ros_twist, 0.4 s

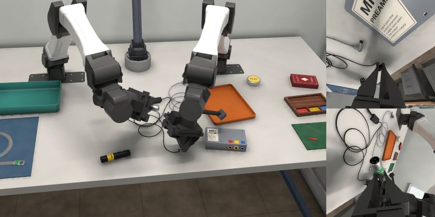R 399 -11 110, -25 82 -51, -48 36 80, 19. L 497 84 25, 10 -36 -93, 97 26 0, 9. Camera 1312 -139 819, -78 15 -61, 15 99 4

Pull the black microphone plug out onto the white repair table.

right_twist: {linear: {x: 0.000, y: 0.000, z: 0.000}, angular: {x: 0.00, y: 0.00, z: 0.00}}
right_gripper: {position: 0.009}
left_twist: {linear: {x: 0.004, y: -0.002, z: -0.028}, angular: {x: 0.00, y: 0.01, z: 0.01}}
left_gripper: {position: 0.000}
